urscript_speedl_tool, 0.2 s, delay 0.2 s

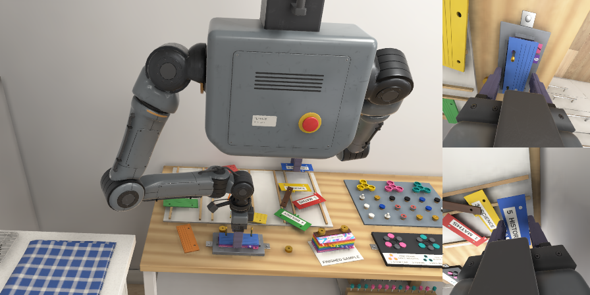R 348 857 1345, 0 100 0, 0 0 100, 49. L 93 890 947, 0 100 1, 0 1 -100, 62. Base. Camera 1692, 2 51 86, 100 -5 0

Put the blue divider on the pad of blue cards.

speedl(in_tool([0.140, -0.188, -0.011, -0.04, -0.02, 0.00]), a=5) # right
rq_move(135) # right
speedl(in_tool([-0.040, -0.045, -0.120, 0.03, -0.03, 0.00]), a=5) # left
rq_move(86) # left
set_base([0.000, 0.000, 0.00])
